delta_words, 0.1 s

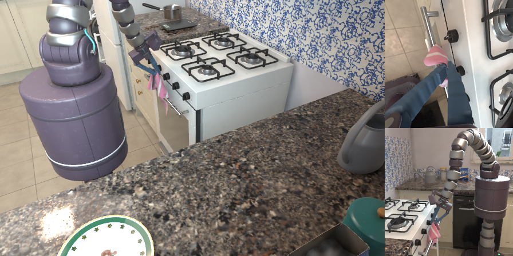R -198 687 1374, 31 90 32, 83 -42 37, 2. Camera 1542, -1 61 79, 100 1 0

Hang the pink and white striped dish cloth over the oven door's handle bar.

R left 2 down 30 tipnear 1 close 2
